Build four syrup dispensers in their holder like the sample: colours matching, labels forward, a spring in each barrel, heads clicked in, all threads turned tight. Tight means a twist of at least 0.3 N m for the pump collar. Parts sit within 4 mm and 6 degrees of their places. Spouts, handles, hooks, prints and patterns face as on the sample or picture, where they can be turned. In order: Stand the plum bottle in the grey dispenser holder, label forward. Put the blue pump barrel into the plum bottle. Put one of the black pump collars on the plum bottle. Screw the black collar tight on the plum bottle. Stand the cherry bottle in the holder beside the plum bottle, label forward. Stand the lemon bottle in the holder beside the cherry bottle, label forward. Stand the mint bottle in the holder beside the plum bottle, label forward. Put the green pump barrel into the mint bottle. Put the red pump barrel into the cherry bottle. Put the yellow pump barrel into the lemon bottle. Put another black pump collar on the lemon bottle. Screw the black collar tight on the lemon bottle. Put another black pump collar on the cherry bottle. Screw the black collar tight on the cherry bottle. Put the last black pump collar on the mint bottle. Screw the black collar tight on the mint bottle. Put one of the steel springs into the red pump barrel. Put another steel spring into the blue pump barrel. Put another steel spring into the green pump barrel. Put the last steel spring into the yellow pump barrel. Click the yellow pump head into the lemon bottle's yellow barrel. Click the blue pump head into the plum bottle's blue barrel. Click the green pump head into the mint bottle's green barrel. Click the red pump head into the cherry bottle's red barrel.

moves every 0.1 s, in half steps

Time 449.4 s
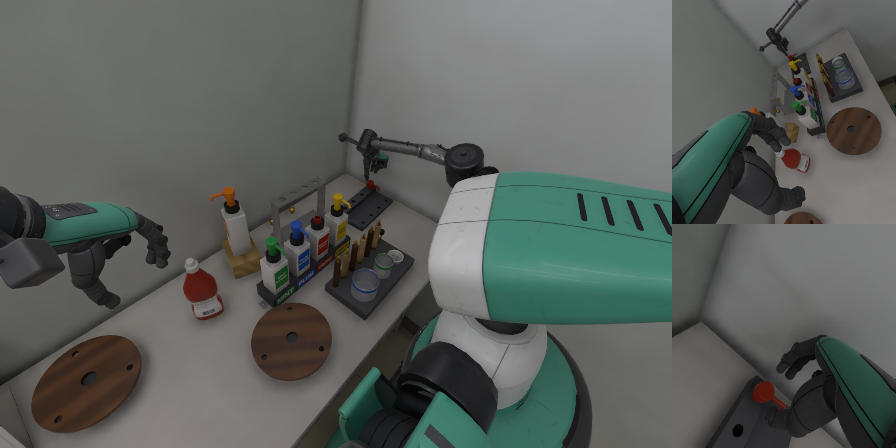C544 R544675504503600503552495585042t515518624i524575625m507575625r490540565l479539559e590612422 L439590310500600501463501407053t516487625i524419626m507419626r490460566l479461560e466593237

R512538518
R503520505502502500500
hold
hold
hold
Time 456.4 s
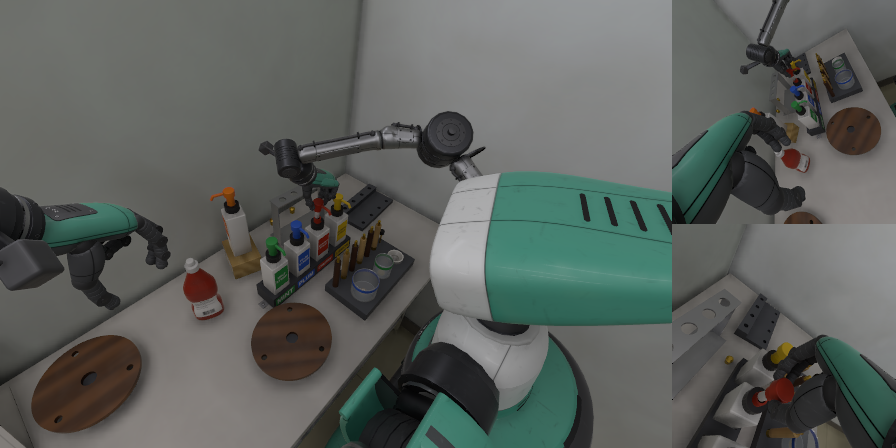C544 R495642414503600502567497574023t515526624i524563625m506565625r490543556l478542551e560582398 L440590309500600501463501407053t516487625i524419626m507419626r490460566l479461560e466593237

R500522502t501510498m500496498
Rt501511498m500494498
Rt500502499i500500501m500498499
Rt500502500i500499500m500497500
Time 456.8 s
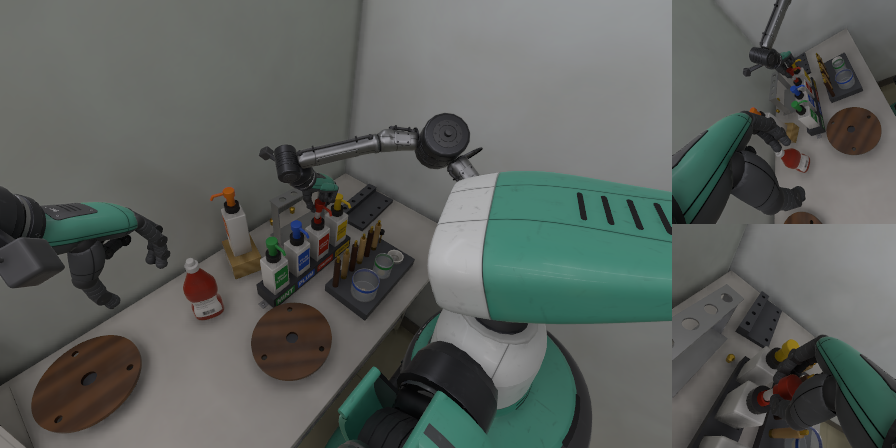C544 R495645414503600502567497574014t516532623i523559624m506563624r490543556l478542551e560583399 L439590310500600500463501407053t516487625i524419626m507419626r490460566l479461560e466593237

R502498498i500498500
Rt500501500i501500500m500498500r500500501l501500501
R500496500t500502500m500498499r500499502l501499502
R500488500
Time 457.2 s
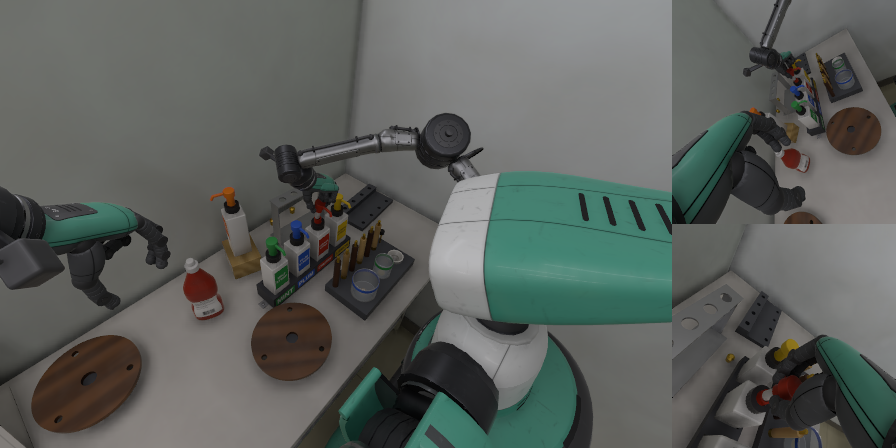C544 R495644414503600502567497574015t516531623i524559625m506563625r490543557l479541552e560583399 L439590310500600501463501407053t516487625i524419626m507419626r490460566l479461560e466593237

R500478500i499499500m500497499
R500474500r500500501
R500474500l500500501
R500478500t499503500i500499500
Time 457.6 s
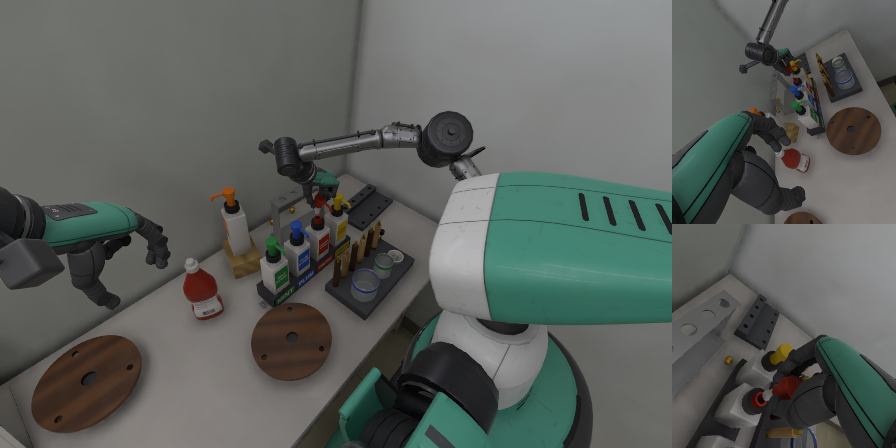C544 R495640414503600502567497574015t516531624i523559625m506563625r490542559l479541553e560582398 L439590309500600501463501407053t516487625i524419626m507419626r490460566l479461560e466593237

R500484500t499504499
Rt500505498i500498499m500497499
Rt500504499i500499500
hold
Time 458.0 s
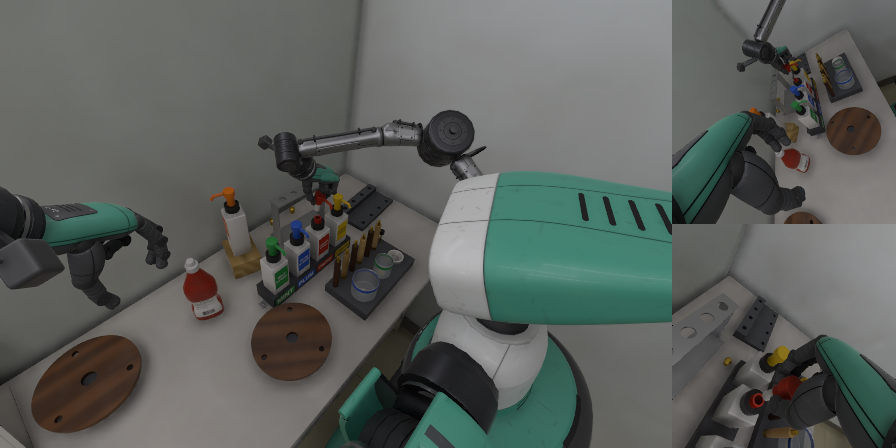C544 R495638414503600502567497574014t515531623i523558625m506563625r490542559l478541554e560581398 L439590310500600501463501407053t516487625i524419626m507419626r490460566l479461560e466593237

Rt500505499i500499500m500496499l501500499
R500496500498500498500t500504499r500500499
R498492500497498495500m500497499
R496494501496494489500t500505499m500496499e487500486
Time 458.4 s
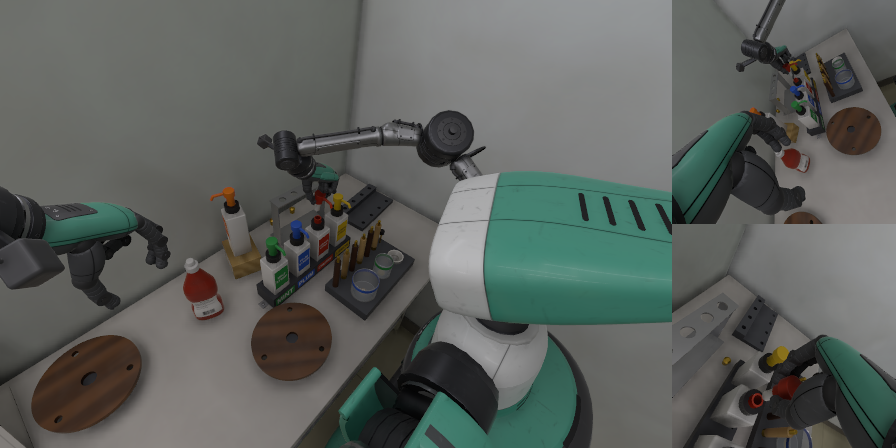C544 R495637414505600500567496575014t515531624i523558625m506563625r490542558l479541553e560581397 L439590310500600501463501407053t516487625i524419626m507419626r490460566l479461560e466593237

R492502502494492483500t500506498i500498499
R494512501495492485500r500501499l500501499
R496522501m500495498
R500518502500498498500t500506499r500501499
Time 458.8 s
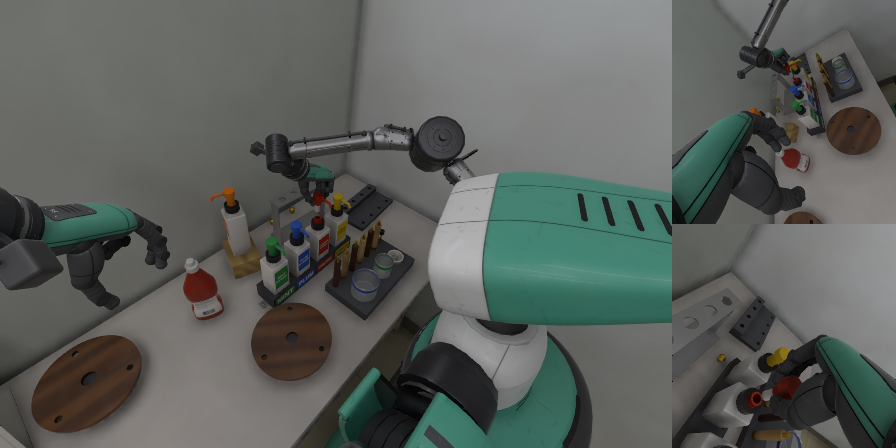C544 R494639414514599498562493578013t515532623i524558625m506563625r490543557l478542552e556583395 L439590309500600501463501407053t516487625i524419626m507419626r490460566l479461560e466593237

hold
R502502500
hold
hold
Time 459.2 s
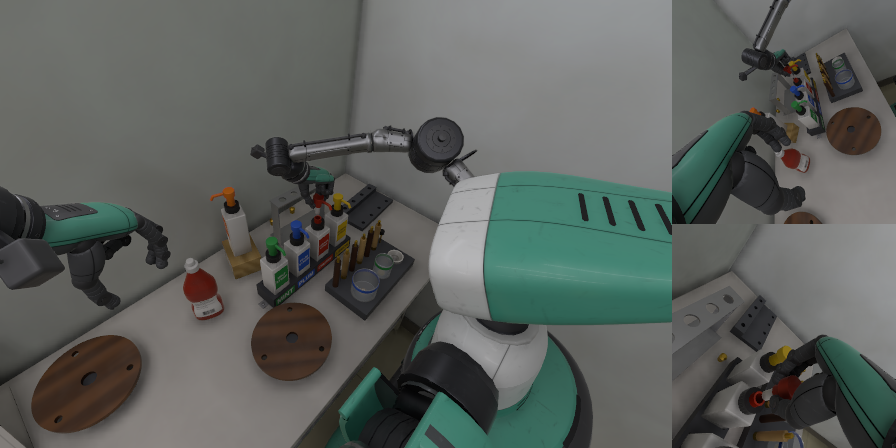C544 R494640414514599498562493578013t515532624i524558625m506562625r490543557l478542552e555584395 L439590309500600501463501407053t516487625i524419626m507419626r490460566l479461560e466593237

R500504498499502496500
R498508498498502492500
R498512498499502494500
R500514498
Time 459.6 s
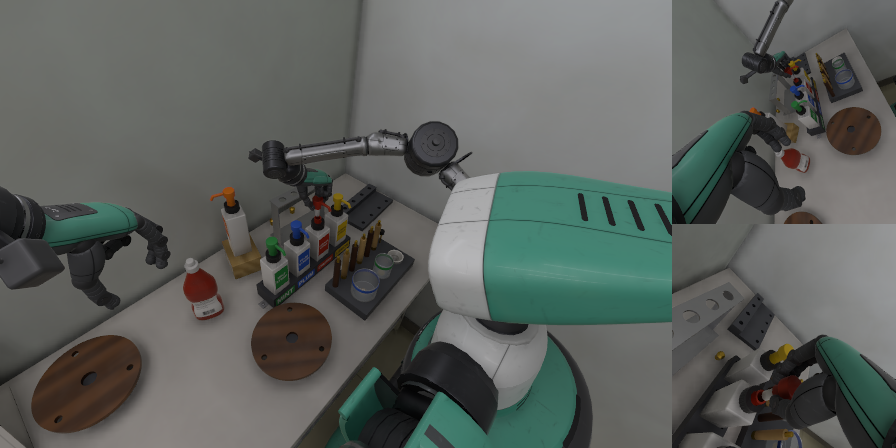C544 R494642414518598497563491577013t515532624i524558625m506562625r490543557l478542552e553586395 L439590310500600501463501407053t516487625i524419626m507419626r490460566l479461560e466593237

R502514500
R502512502
R500514500
R500516500
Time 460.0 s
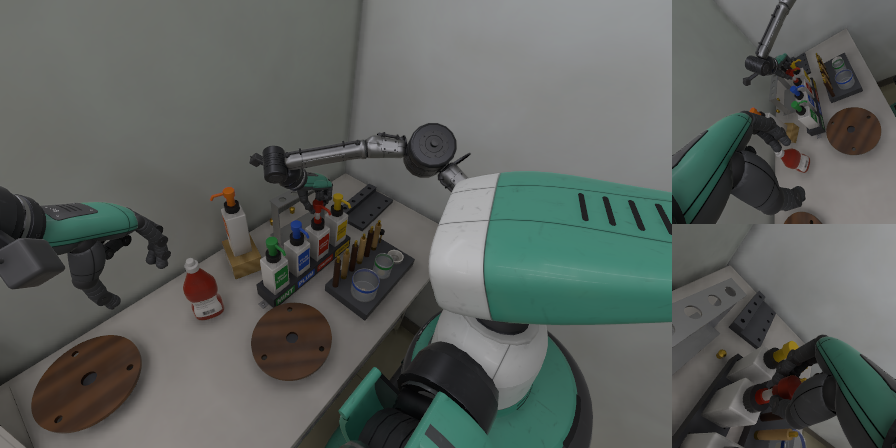C544 R494646414518598497563491577013t515532624i524558625m506562625r490543557l478542552e553587395 L439590310500600501463501407053t516487625i524419626m507419626r490460566l479461560e466593237

R500516500
R500516500
hold
Rt500507498m500494498r500500499l500500499
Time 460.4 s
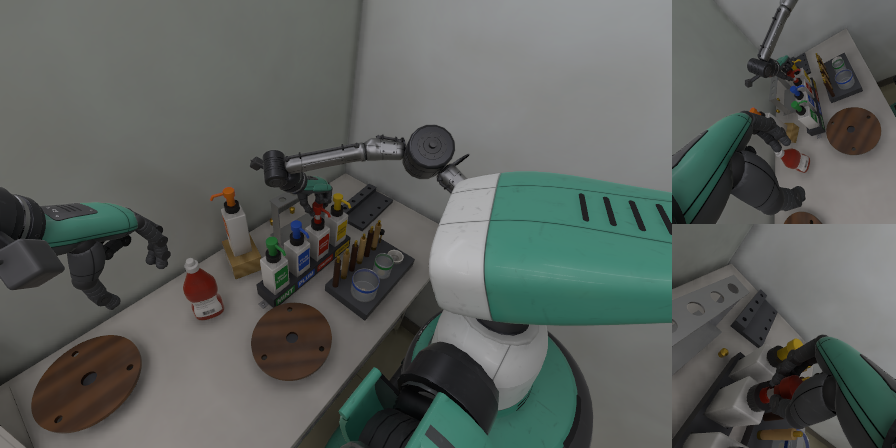C544 R494648414518598497563491577012t515532624i524557624m506562625r490543557l478542552e553588396 L440590309500600501463501407053t516487625i524419626m507419626r490460566l479461560e466593237

R500504500t501508498i499498500
Rt501510498m500493498
R500506500t501513496i499496499m499492497
R502510500t502522491i499491496m499487494r500500501l501500501
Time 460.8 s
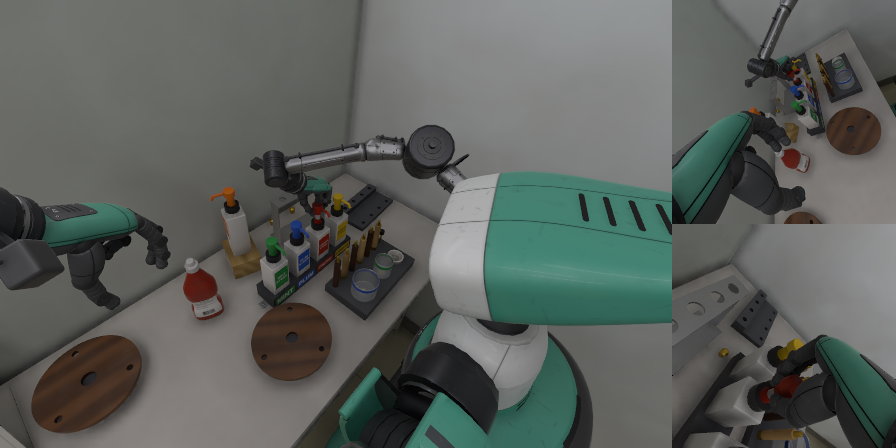C544 R494648414518598497563491577011t516533624i523557625m506562625r490543556l478542551e553588396 L439590309500600501463501407053t516487625i524419626m507419626r490460566l479461560e466593237

R502514500t503529487i498487495m499483492r499500500
R500520500m499482492
R500524500l500500499
R500522500t502528487m500481491
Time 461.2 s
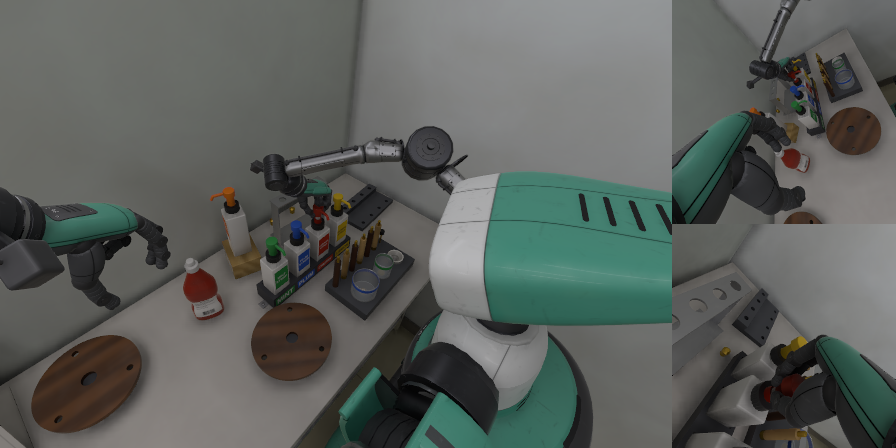C544 R494650414518598497563491577007t517536623i524554624m504562625r489543557l478542551e552589396 L439590309500600501463501407053t516487625i524419626m507419626r490460566l479461560e466593237

R502526500t502527488e496504499
R502532500
R500536500i497489495m497482493
R500530502498500498500t502523489i498491496m496484493
